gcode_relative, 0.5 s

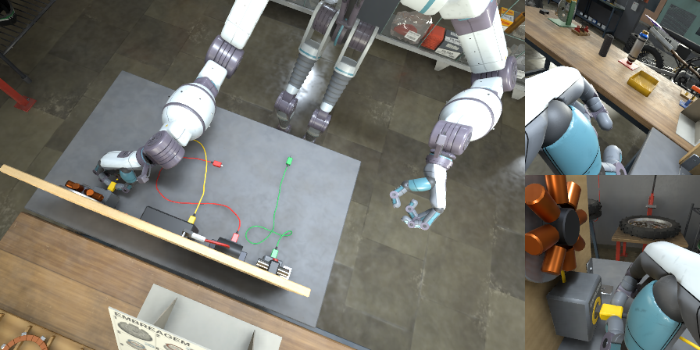R 896 -368 51, 55 -11 -83, 7 -98 17, 3, tips 24 41 133, 27 74 136, 9 56 79. L 574 424 189, 68 -46 -57, -57 -82 0, 12, tips 24 -36 134, 26 -81 135, 8 -54 93. Camera 933 111 935, -33 -9 -94, -48 87 8

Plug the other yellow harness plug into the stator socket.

T1 G91 G1 X2.7 Y2.3 Z-0.5 A12.2 B1.6 C-0.3 S0.0
T2 G91 G1 X0.0 Y0.1 Z0.0
